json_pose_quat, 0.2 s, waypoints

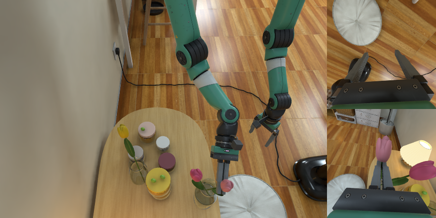R 482 -69 243, 84 -19 -51, -14 -98 14, 4. L 218 201 66, 9 -2 -100, -86 -51 -6, 80. Base. Camera 679 -256 991, -58 3 -81, 8 100 -2
{"right": {"position": [0.482, -0.069, 0.243], "rotation": [0.094, 0.868, -0.027, 0.487], "gripper": 0.004}, "left": {"position": [0.218, 0.201, 0.066], "rotation": [0.012, -0.869, 0.493, -0.043], "gripper": 0.080}, "base": [0.000, 0.000, 0.000]}

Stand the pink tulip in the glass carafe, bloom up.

{"right": {"position": [0.483, -0.069, 0.244], "gripper": 0.044}}
